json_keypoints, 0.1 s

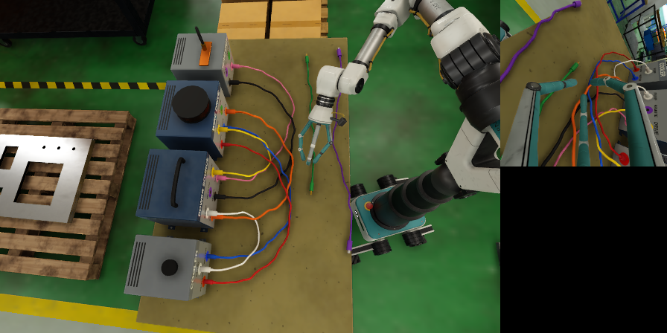R 389 -222 87, 44 64 -63, 89 -22 39, 32, tips 0 -22 199, 19 11 200, -19 11 200. Base. Camera 580 96 1089, 2 -34 -94, -96 27 -12
{"arm": {"points": [336.8, -298.7, 162.7, 365.9, -216.1, 76.6, 412.1, -227.5, 96.9], "thumb": [0.0, -22.3, 199.4], "index": [19.3, 11.0, 199.6], "middle": [-19.3, 11.2, 199.6]}, "base": [0.0, 0.0, 0.000]}

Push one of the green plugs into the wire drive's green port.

{"arm": {"points": [326.7, -266.8, 152.0, 339.8, -184.0, 62.4, 387.9, -186.8, 81.9], "thumb": [0.0, -22.3, 199.5], "index": [18.9, 10.3, 199.6], "middle": [-19.6, 11.5, 199.6]}}
